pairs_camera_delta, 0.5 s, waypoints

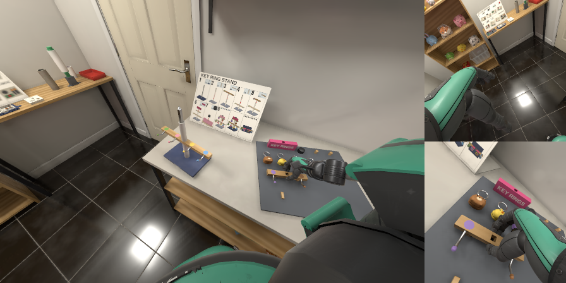R 337 147 635, -16 68 72, 14 -70 70, 21, tips 15 28 124, 24 64 125, 6 64 125, -10 40 65, -21 39 58. L -519 113 16, 8 56 82, 86 37 -34, 96, tips 15 12 123, 21 -106 124, 4 -106 125, -13 -107 122, -28 -104 102. Base. Head -25 43. Camera 1378, 2 -70 -72

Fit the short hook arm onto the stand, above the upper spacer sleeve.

R: position x=-25 y=-44 z=-19 rotation rx=+0.0 ry=-0.1 rz=+0.7 grip=-16 thumb thumb_x=+3 thumb_y=+28 thumb_z=-10 index index_x=-2 index_y=-14 index_z=-5 middle middle_x=-1 middle_y=-14 middle_z=-6 ring ring_x=+0 ring_y=+0 ring_z=-6 little little_x=+1 little_y=+0 little_z=-4 | base forward=+0 left=+0 turn_left=+0.0 | head pan=-0.1 tilt=-0.1
